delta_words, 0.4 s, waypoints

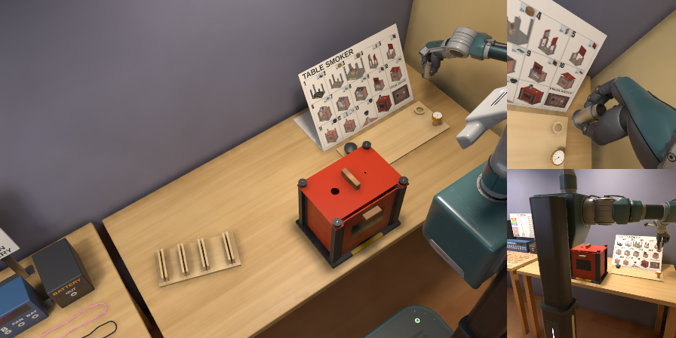R 482 1243 1280, -1 100 0, -18 -1 98, 20, tips 15 29 124, 24 65 125, 6 64 125, -10 41 57, -22 41 51. Base. Camera 1477, -7 81 59, 100 9 0

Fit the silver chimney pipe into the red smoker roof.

R left 35 up 82 near 46 ccw 1 close 16t501522492i498488496m500490496r499501499l500500500 B500500500
